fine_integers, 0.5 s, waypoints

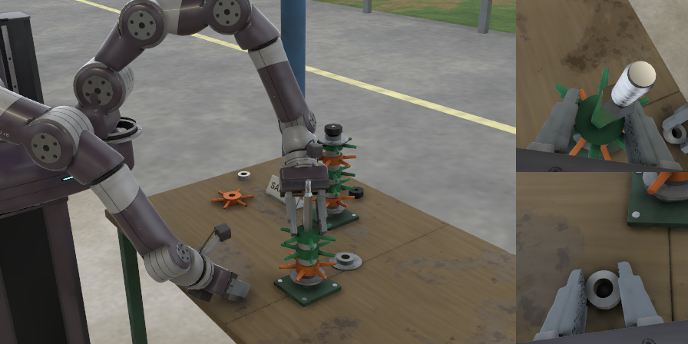R 353 299 23, -21 73 -65, 96 27 -1, 34. L 424 431 142, 58 -34 -74, -51 -86 -1, 47. Base. Camera 1242 -243 731, -76 52 -40, 57 82 -2
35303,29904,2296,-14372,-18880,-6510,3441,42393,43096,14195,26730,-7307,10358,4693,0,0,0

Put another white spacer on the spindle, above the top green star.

36622,31647,9755,-15221,-18389,-6847,2461,41805,43491,14694,26737,-7407,10365,6194,-83,6,0
